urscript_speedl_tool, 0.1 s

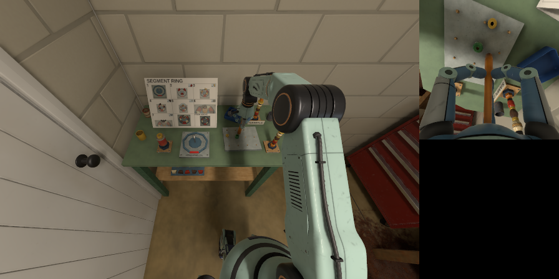R 185 610 540, -1 100 0, 16 0 99, 10, tips 0 -14 134, 11 6 134, -11 6 134. Base. Camera 713, 0 82 58, 100 0 0

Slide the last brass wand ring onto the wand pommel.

speedl(in_tool([0.000, 0.000, 0.000, 0.00, 0.00, 0.00]), a=5)
rq_move(255)
set_thumb([0.000, 0.034, -0.019])
set_index([-0.048, -0.026, -0.034])
set_middle([0.043, -0.027, -0.034])
set_base([0.000, 0.000, 0.00])
